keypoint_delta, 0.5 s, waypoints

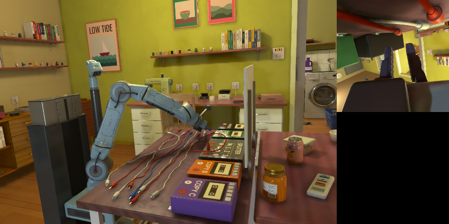R 195 350 1287, 66 58 48, -59 0 81, 21. Base. Camera 392, -1 19 98, 100 7 0

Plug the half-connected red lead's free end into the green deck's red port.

R519510505490499519490499508
